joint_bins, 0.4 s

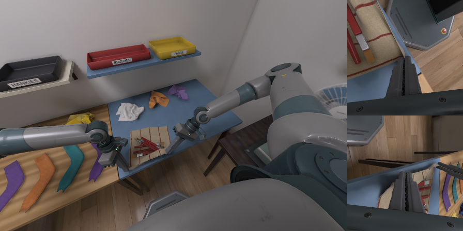R joints 85 56 -124 130 95 -22 -117, 378 -106 57, -11 72 -69, 18 70 70, 2. L joints 83 35 -111 122 89 -68 -25, 386 122 25, -30 -9 -95, -90 34 25, 2. Torso joints 708. Base. Head -23 49. Camera 127 -31 649, 60 -25 -76, -38 -92 0

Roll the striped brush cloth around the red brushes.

128 128 128 128 128 128 128 0 128 127 128 127 129 128 128 0 128 128 128 128 128 128
